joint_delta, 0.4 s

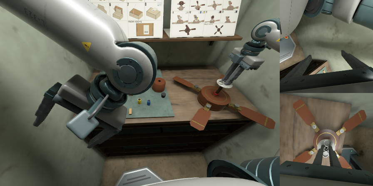R joints 95 83 -81 102 -87 104 119, 475 -588 182, 0 -1 -100, -99 16 0, 22. L joints 130 4 -96 136 -40 101 -79, 276 147 290, 2 71 -70, 30 67 68, 128. Torso joints 715. Base. Camera 133 -19 560, 67 -13 -73, -19 -98 0

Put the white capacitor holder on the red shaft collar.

R490503496504496485500478 B500500500
